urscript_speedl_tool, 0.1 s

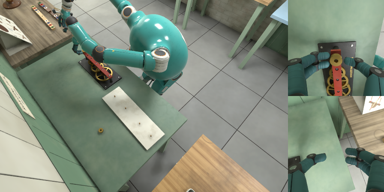R -599 798 1040, -46 85 -26, -49 0 87, 42, tips 0 -31 129, 12 29 131, -12 29 130. L -435 870 886, 0 100 0, 79 0 61, 32, tips 0 27 130, 12 -22 130, -12 -22 130. Base. Camera 956, 0 86 51, 100 0 0

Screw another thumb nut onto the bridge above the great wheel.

speedl(in_tool([0.000, 0.000, 0.000, 0.00, 0.00, 0.00]), a=5) # right
rq_move(169) # right
set_thumb([0.000, 0.000, 0.000]) # right
set_index([0.000, 0.000, 0.000]) # right
set_middle([0.000, 0.000, 0.000]) # right
speedl(in_tool([-0.075, -0.028, -0.128, 0.10, 0.08, -0.35]), a=5) # left
rq_move(178) # left
set_thumb([0.000, 0.000, 0.000]) # left
set_index([0.000, 0.000, 0.000]) # left
set_middle([0.000, 0.000, 0.000]) # left
set_base([0.000, 0.000, 0.00])
